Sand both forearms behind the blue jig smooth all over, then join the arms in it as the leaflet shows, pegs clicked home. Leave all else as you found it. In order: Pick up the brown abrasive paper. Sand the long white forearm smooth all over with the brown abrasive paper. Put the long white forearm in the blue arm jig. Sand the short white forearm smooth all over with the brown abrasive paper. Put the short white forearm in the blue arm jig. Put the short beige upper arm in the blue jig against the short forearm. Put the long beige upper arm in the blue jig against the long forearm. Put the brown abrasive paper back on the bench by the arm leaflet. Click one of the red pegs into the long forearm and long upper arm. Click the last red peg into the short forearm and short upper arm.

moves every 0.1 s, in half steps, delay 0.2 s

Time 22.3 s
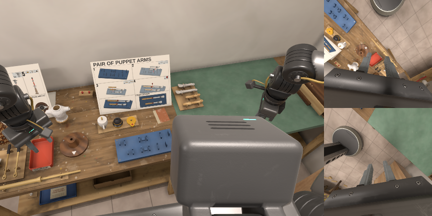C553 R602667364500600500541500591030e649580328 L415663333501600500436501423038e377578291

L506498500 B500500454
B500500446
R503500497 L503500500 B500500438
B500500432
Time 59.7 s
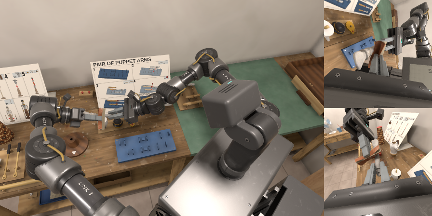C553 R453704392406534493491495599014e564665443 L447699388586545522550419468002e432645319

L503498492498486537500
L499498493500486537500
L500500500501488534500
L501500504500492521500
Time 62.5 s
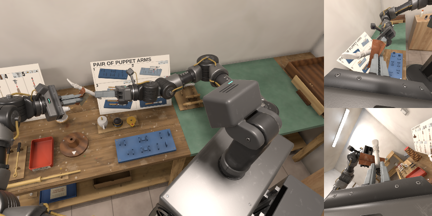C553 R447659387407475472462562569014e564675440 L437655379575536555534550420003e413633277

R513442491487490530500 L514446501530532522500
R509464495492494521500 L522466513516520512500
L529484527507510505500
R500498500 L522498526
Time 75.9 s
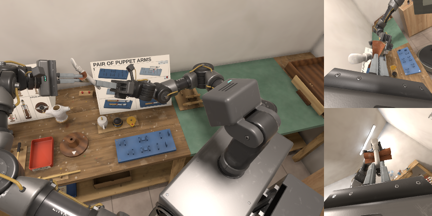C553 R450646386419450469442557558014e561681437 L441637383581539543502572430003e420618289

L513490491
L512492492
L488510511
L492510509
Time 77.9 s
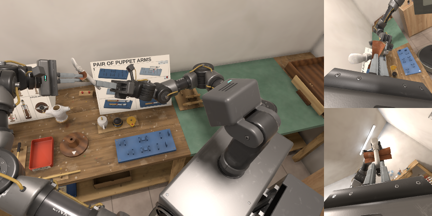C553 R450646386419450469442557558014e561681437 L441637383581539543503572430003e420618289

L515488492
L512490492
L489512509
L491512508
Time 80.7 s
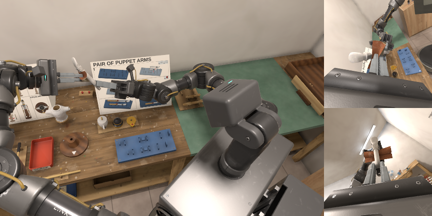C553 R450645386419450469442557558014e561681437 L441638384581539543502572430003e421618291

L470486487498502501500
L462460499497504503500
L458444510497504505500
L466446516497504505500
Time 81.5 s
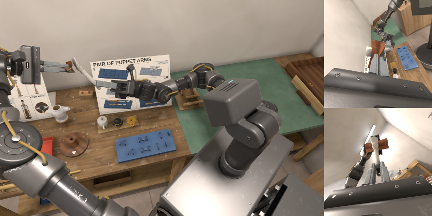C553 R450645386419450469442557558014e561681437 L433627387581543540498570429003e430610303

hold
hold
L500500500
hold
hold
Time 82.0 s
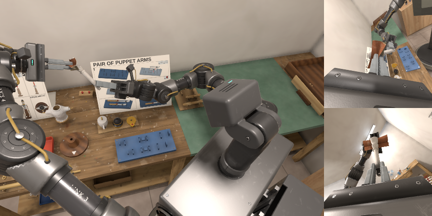C553 R450645386419450469442557558014e561681437 L434627388581542540499570429003e430610303

L500502503
L494508508
L500502503
L515486487
L515484487500500500500
L491508508
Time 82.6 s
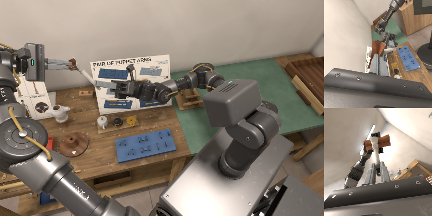C553 R450645386419450469442557558014e561681437 L434628389581542540499570429003e430610303

L485516516
L507496499
L515486490
L496502501
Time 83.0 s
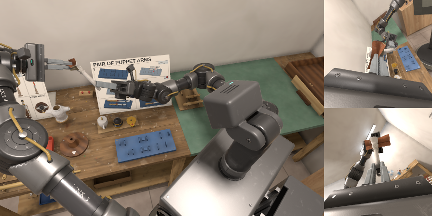C553 R450645386419450469442557558014e561681437 L433628389581542540499570428003e431610304

L488512508
L507494496
L515486492
L495504507
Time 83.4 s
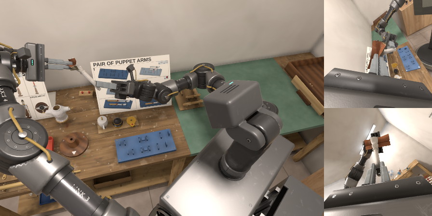C553 R450645385419450469442557558014e561681437 L433628389581542540499570429003e431610304

L488514511
L508496493
L515486490
L494504505
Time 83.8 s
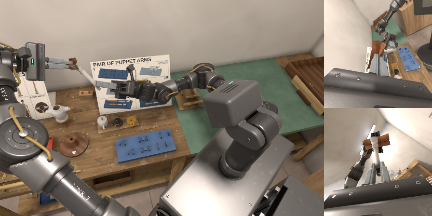C553 R450645385419450469442557558014e561681437 L434628389581542540499570429003e431610304

L486514512
L507496496
L515486490
L495504504
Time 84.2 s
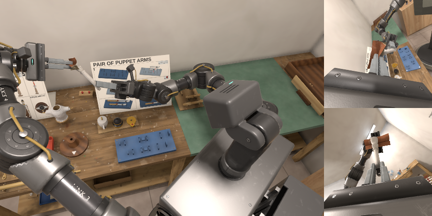C553 R450645385419450469442557558014e561681437 L433628389581542540499570429003e431610305

L488514511
L507496496
L515488492
L495504504
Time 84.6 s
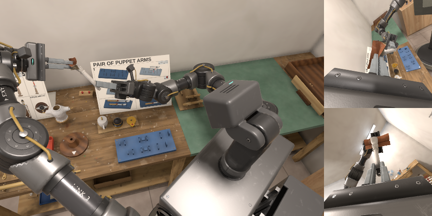C553 R450645385419450469442557558014e561681437 L434628389581542540499570429003e431610305

hold
L507494496
hold
L495504504
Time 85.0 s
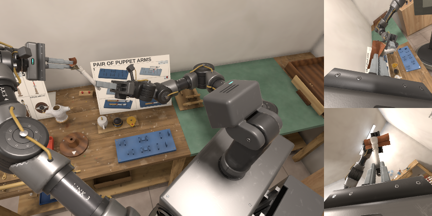C553 R450645385419450469442557558014e561681437 L434628389581542540499570429003e431610305

L489514509
L507498496
hold
L494506505
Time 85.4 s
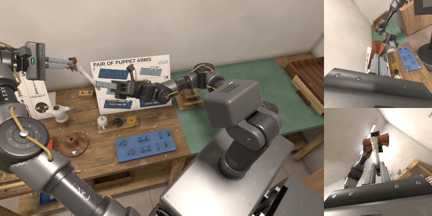C553 R450645385419450469442557558014e561681437 L434628389581542540499570429003e431610305

L488514511
L510496496
L516488491
L495504504
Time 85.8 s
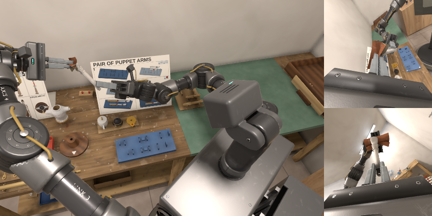C553 R450645385419450469442557558014e561681437 L434628390581542540499570429003e431610305

L487514509
L507496496
L515490492
L494506505
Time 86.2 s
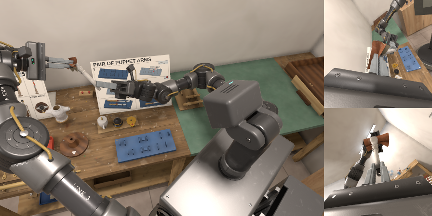C553 R450645385419450469442557558014e561681437 L434628390581542540499570429003e431610305

L488514511
L509496495
L516488491
L495504504
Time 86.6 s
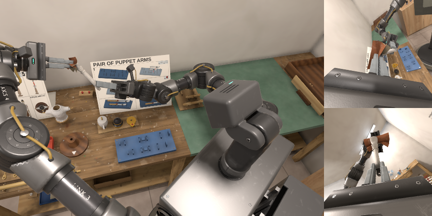C553 R450645385419450469442557558014e561681437 L434628390581542540499570429003e431610305

hold
L507496496
L515488492
L497504505
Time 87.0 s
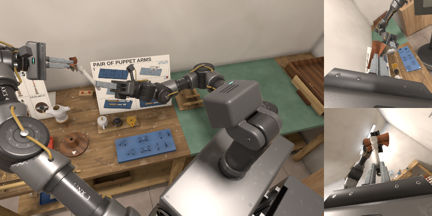C553 R450645385419450469442557558014e561681437 L434628390581542540499570429003e431610305

hold
L507496496
hold
L495504504
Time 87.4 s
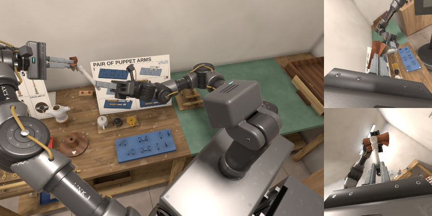C553 R450645385419450469442557558014e561681437 L434628390581542540499570429003e431610305

L487514509
L507496496
L515488492
L495504504
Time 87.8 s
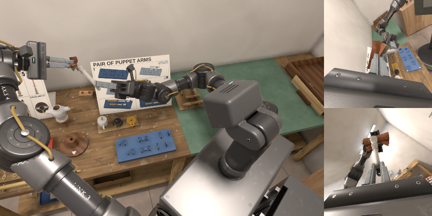C553 R450645385419450469442557558014e561681437 L434628390581542540499570429003e431610305

L483518514
L494508508
L509494498
L511490491
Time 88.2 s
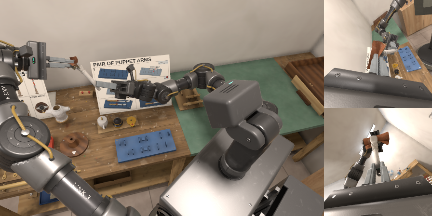C553 R450645385419450469442557558014e561681437 L434628391581542540499570429003e432611307

hold
hold
hold
hold
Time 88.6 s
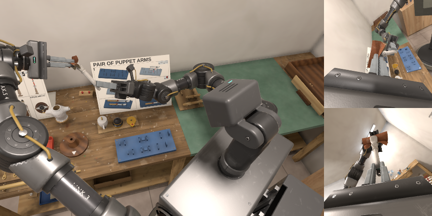C553 R450645385419450468442557558014e561681437 L435627389581542540499570429003e431610305

hold
hold
hold
hold
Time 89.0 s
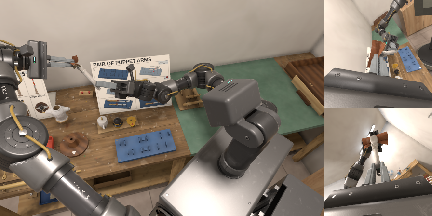C553 R450646386419450469442557558014e561681437 L435627390581542540499570429003e431610305

L486508478
L474518459
L484530458
L512538474498502501500
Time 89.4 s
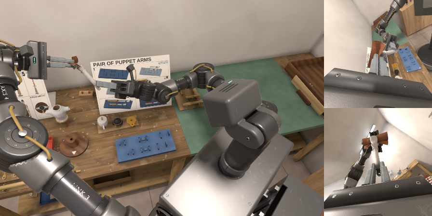C553 R450645386419450469442557558014e561681437 L434628388581542540499570428003e429610301

L532542488
L537540494497502503500
L534528502
L526514509
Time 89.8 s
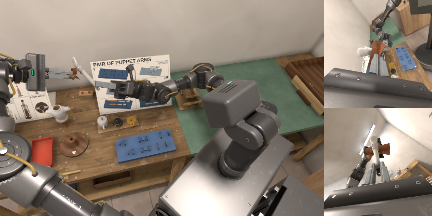C553 R449645385419450469442557558014e561681437 L436635383581543539498570428003e424613294

L516504510
L508502506
hold
hold
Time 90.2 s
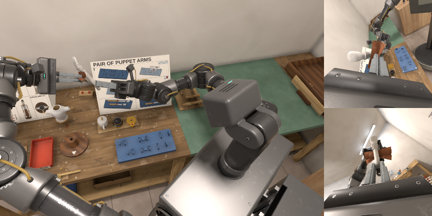C553 R450645386419450469442557558014e561681437 L440638384581544539497569428003e424614294

hold
L498500501
L495502507
L496504511
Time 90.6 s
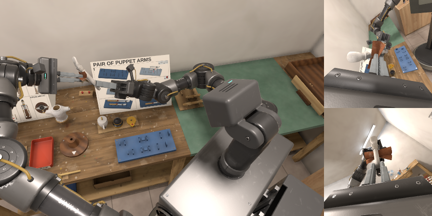C553 R450645386419450469442557558014e561681437 L440638384581544539497569428003e424614295

L508492501
L519482486
L505494496
L485516513
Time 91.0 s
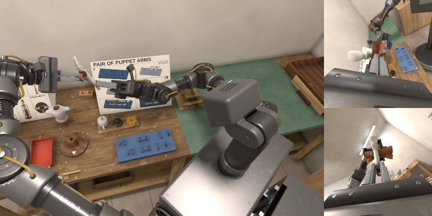C553 R450646386419450469442557558014e561681437 L441637385581544539497569428003e424614294

L494508511
L515488492
L509492495
L488512511
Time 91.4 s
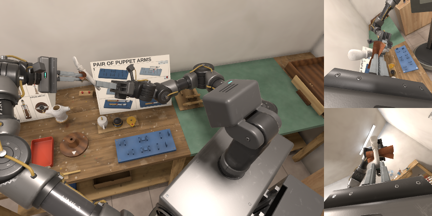C553 R450646386419450469442557558014e561681437 L441637385581544539497569428003e424614295

L495506507
L516488491
L509494498
L488514511
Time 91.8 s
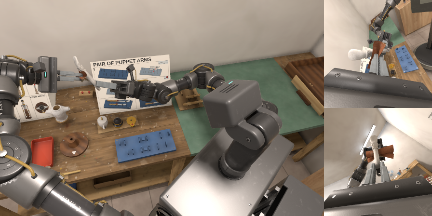C553 R450646386419450469442557558014e561681437 L441637385581544539497569428003e424614295

L495506507
L516488491
L507494496
L486514512
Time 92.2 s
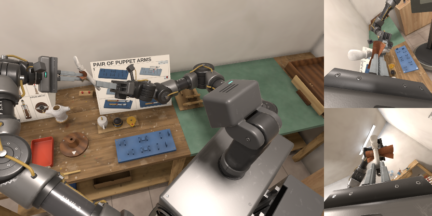C553 R450646386419450469442557558014e561681437 L441637385581544539497569428003e424614295

L495506507
L516486491
L507492496
L486512512
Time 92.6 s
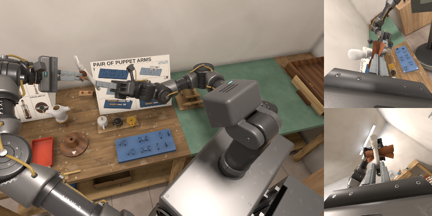C553 R450646386419450469442557558014e561681437 L442637386581544539497569428003e424614295

L495508507
L516488491
L507494496
L488512511
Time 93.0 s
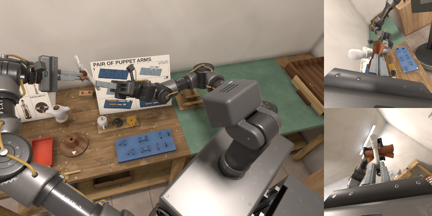C553 R450646386419450469442557558014e561681437 L442637386581544539497569428003e424614295

L497506505
L516488491
L507494496
L486514512
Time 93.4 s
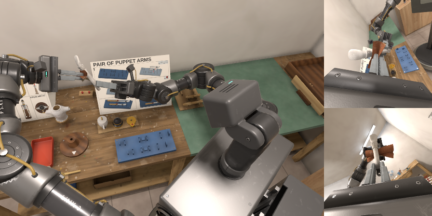C553 R450646386419450469442557558014e561681437 L442637386581544539497569428003e424614295

L495506507
L516486491
L507494496
L488514511
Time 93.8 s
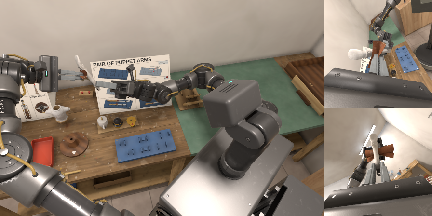C553 R450646386419450469442557558014e561681437 L442637386581544539497569428003e424614296

L495508507
L516486491
L507494496
L488512511
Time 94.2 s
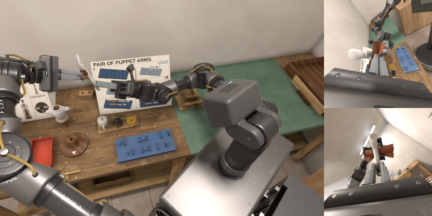C553 R450646386419450469442557558014e561681437 L442637386581544539497569428003e424614296

L495506507
L516486491
L507494496
L488514511
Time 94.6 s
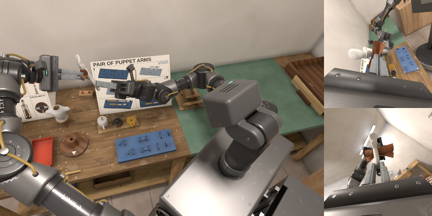C553 R450646386419450469442557558014e561681437 L442637386581544539497569428003e424614296

L495508507
L516486491
L507494496
L486514512
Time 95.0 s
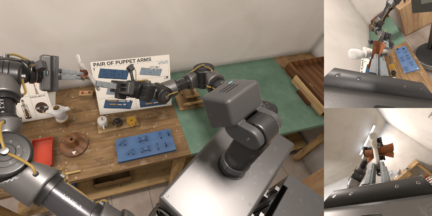C553 R450646386419450469442557558014e561681437 L442637387581544539497569428003e424614296

L488516513
L503498503
L510490494
L509492492
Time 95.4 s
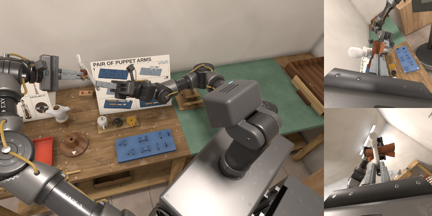C553 R450645386419450469442557558014e561681437 L441638388581544539497569428003e425614298

hold
hold
hold
hold
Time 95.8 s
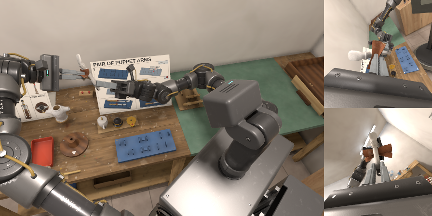C553 R450645386419450469442557558014e561681437 L442637386581544539497569428002e425614297

hold
hold
hold
hold
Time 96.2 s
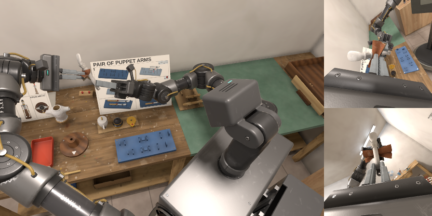C553 R450645386419450469442557558014e561681437 L442637387581544538497569428003e425614297

hold
hold
L494500490
L484498482500500500500
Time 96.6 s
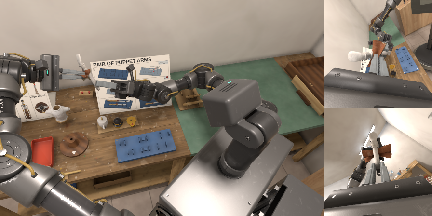C553 R450645386419450469442558558014e561681437 L442637387581544538497569428003e425614297

L471480491497504503500
L461458507492508507500
L462444520491510511500
L470444524491510511500
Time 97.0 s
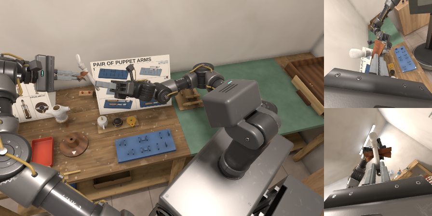C553 R449645385419450469442557558014e561681437 L436634385581546536494567426003e429610301

L490462522494508508500e549522580
L513484524495504504500e526516541
L520500520e505504509
L516502512e497498497
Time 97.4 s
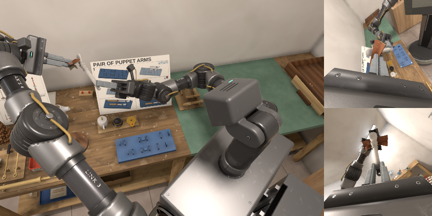C553 R450646386419450469442557558014e561681437 L434626390580552529487563424003e438611316

Le496500493
hold
hold
hold
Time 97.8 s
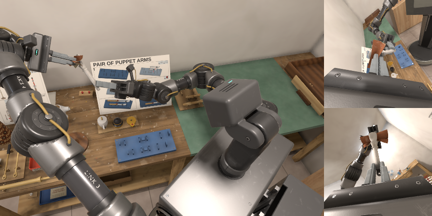C553 R450646386419450469442557558014e561681437 L436626391580552529487563423003e438611315

hold
hold
L491498489
L480500480
L476508470505496496500
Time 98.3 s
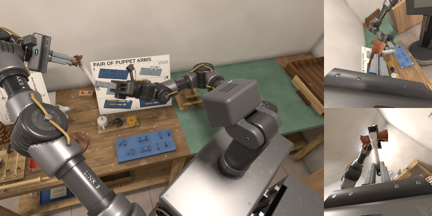C553 R450645386419450469442557558014e561681437 L436626391580552529487563423003e438611315

L487520467509492492500
L508540467514486485500
L530558471517484483500
L543564476517482483500
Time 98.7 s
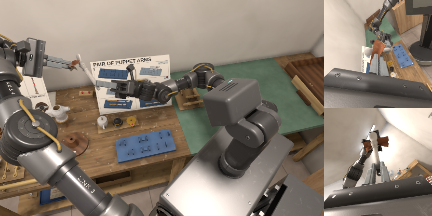C553 R450645386419450469442557558014e561681437 L433629386581548534492566426003e429610301

L541556483515484487500
L532538491509490492500
L521520497
L513506502e496514501
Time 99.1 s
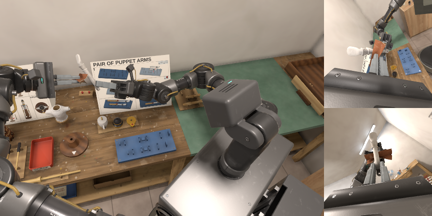C553 R449645386419450469442557558014e561681437 L440640382581535547507574433003e416624283

hold
hold
hold
hold
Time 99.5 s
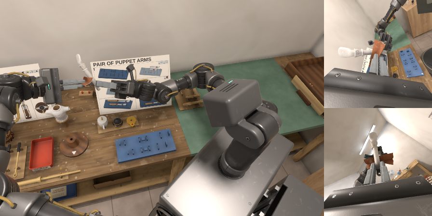C553 R450645386419450469442557558014e561681437 L442642382581534548508574433003e416626283

L510502505503498497500
L518504511506496495500
L519504515508492493500
L512500514508492493500
